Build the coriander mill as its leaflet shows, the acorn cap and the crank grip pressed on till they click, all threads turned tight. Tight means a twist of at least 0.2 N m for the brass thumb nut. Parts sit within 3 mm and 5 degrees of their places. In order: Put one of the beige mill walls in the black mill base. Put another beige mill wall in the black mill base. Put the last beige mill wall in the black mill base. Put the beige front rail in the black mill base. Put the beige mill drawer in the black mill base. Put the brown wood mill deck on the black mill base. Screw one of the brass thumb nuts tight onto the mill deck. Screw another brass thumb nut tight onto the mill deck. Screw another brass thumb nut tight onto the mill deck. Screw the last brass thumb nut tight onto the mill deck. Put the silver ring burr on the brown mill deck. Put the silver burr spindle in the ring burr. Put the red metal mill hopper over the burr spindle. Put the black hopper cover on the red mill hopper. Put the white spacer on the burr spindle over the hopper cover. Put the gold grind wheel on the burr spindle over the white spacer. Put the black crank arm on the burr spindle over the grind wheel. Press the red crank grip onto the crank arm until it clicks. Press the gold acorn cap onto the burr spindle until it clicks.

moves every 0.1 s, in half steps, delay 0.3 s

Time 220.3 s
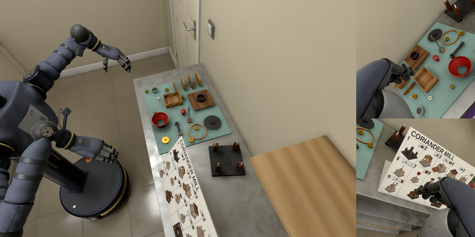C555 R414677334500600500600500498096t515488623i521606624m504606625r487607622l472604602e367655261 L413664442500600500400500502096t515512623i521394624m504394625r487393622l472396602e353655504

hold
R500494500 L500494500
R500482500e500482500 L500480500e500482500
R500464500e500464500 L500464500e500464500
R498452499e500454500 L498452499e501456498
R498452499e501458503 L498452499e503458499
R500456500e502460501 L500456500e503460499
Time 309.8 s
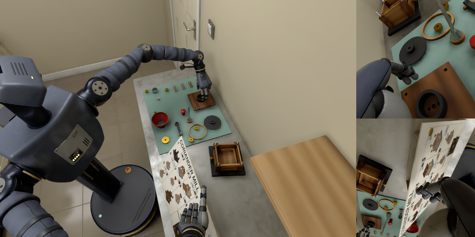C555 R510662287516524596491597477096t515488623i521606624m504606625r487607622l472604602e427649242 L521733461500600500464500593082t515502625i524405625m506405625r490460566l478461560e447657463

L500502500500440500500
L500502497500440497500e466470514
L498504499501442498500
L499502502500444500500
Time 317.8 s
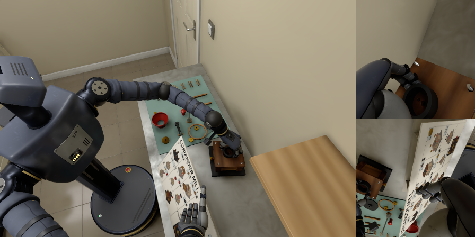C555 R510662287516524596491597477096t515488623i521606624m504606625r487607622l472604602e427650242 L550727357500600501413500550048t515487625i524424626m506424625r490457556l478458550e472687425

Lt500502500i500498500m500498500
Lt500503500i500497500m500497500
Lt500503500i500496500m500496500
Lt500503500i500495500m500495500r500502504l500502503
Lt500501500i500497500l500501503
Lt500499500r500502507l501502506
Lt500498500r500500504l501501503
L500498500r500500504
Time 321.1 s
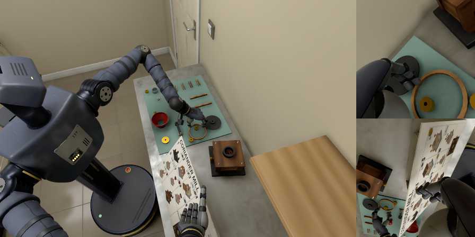C555 R510662287516524596491597477096t515488623i521606624m504606625r487607622l472604602e427650242 L512743407500600500400500496056t515489625i524418626m506418626r490460566l479461560e444660465

L498512499t500496500i500506500m500506500
L497506500t500495500i500506500m500506500
Lt499495500i500506500m500506500
L500500500t499495500i500506500m500506500
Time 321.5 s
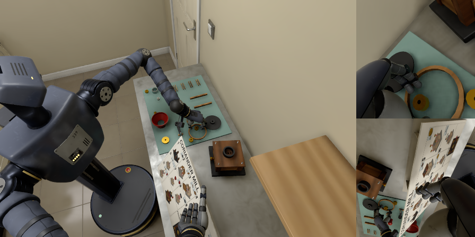C555 R510662287516524596491597477096t515488623i521606624m504606625r487607622l472604602e427650242 L512748407499600501400499496044t515484625i524425626m506425626r490460566l479461560e444664464

Lt500495500i500506500m500506500
Lt500494500i500506500m500506500
Lt500494500i500506500m500506500
Lt500494500i500506500m500506500
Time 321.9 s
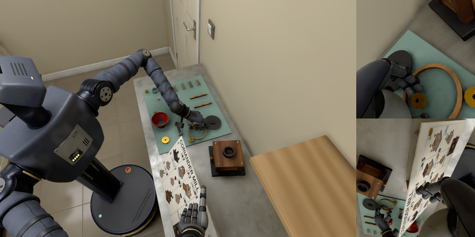C555 R510662287516524596491597477096t515488623i521606624m504606625r487607622l472604602e427650242 L512749407499600501400499496031t515479625i524433626m506433626r490460566l479461560e444665464

Lt500499500i500502500m500503500
Lt501492498i499504499m500503498r500500499l500500499
Lt501485495i498506497m500506496r500500497l500500497
Lt502480494i498509497m500508496l501500497
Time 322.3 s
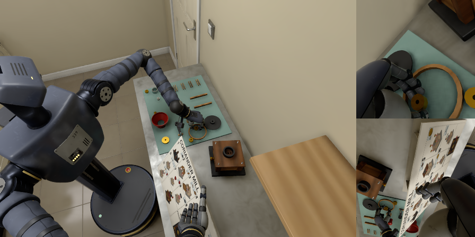C555 R510662287516524596491597477096t515488623i521606624m504606625r487607622l472604602e427650242 L512749407499600501400499496020t515474625i524438626m506439626r490460566l479461560e444665464

Lr500500497
Li498511497m500509497r500500497l501499497
hold
L500496500r500500497
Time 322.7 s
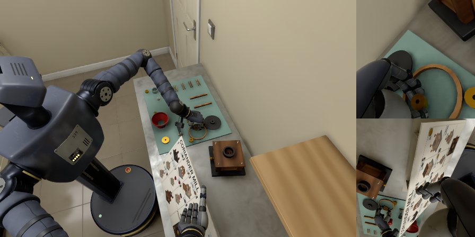C555 R510662287516524596491597477096t515488623i521606624m504606625r487607622l472604602e427650242 L512749407499600501400499496018t515472624i524439626m506440625r490460564l479461558e444665464

L500482500r500500497l500500498
L504464498500502500500
L521448486500504500500m499508496r500499497l500500498
L542438472500506500500
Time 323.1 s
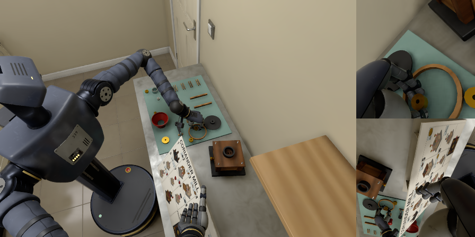C555 R510662287516524596491597477096t515488623i521606624m504606625r487607622l472604602e427650242 L512749407499600501400499496017t515472624i524439626m507440626r490460561l479460555e444665464

L564436456500510500500
L578438444500512500500t501482495r499499499l500499499e539556462
L585442439500512500500
L588446439500514500500
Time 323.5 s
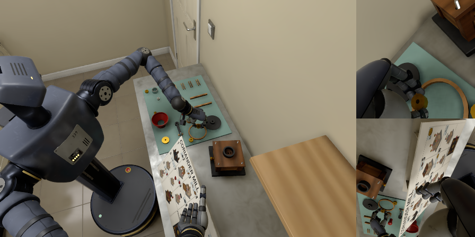C555 R510662287516524596491597477096t515488623i521606624m504606625r487607622l472604602e427650242 L516738404499600501400499499017t515472624i524439626m506440625r491459558l479460553e445663464

L589452437498514499500r500499499l500499499
L592456437498514499500
L593464435501514498500
L590472436501514498500
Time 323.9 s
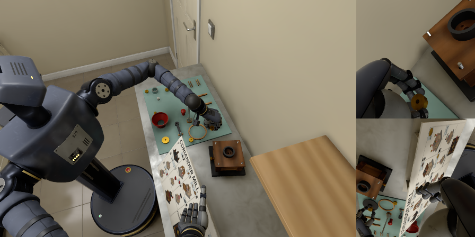C555 R510662287516524596491597477096t515488623i521606624m504606625r487607622l472604602e427649242 L535726391499600500400499508017t515472624i524439626m506440625r490459557l478459552e456676453

L576488447500512497500
L557506463500508497500
L530520480
L511526496
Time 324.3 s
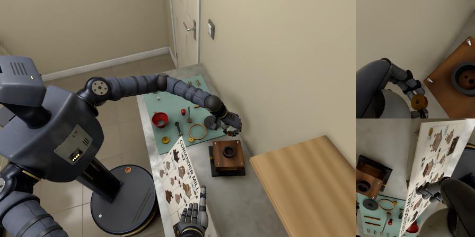C555 R510662287516524596491597477096t515488623i521606624m504606625r487607622l472604602e427649242 L555718377498600500402498519017t515472624i524439626m506440625r490458556l478458551e470682432

L500518503
L499506502
hold
hold
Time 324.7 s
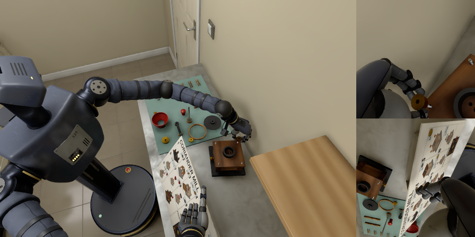C555 R510662287516524596491597477096t515488623i521606624m504606625r487607622l472604602e427649242 L563721371499600500403499523017t515472624i524439626m506440625r490458556l478458551e475683423

L500502500498502499500
L500504503496502499500
L500506503493500500500
L500506503493498500500
